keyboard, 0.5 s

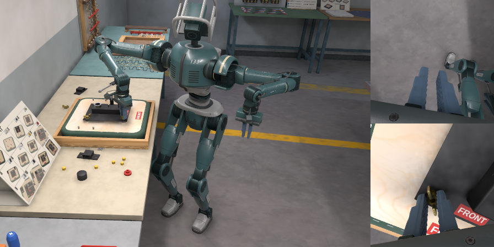R -293 924 1663, 0 100 0, -65 0 76, 15. L 317 844 1382, -1 100 1, -90 -1 43, 14. Base. Camera 1030, 2 50 87, 100 -4 0

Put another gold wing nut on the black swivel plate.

R> e25 x5
